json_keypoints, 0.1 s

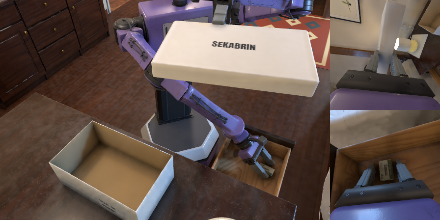R 660 148 22, 59 48 -65, 63 -77 0, 59. L 530 -49 560, 85 -51 -9, -8 5 -100, 35. Camera 1093 -324 873, -70 15 -70, 26 96 -5
{"right": {"points": [588.6, 90.5, 99.5, 634.5, 179.1, 22.0, 684.7, 117.9, 22.1]}, "left": {"points": [427.7, 12.8, 570.8, 528.2, -47.2, 532.7, 532.3, -49.9, 587.2]}}

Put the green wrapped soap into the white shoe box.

{"right": {"points": [588.6, 90.7, 99.2, 647.2, 163.8, 21.7, 672.0, 133.6, 21.8]}, "left": {"points": [427.7, 12.7, 570.7, 528.7, -47.5, 537.6, 532.0, -49.8, 582.5]}}
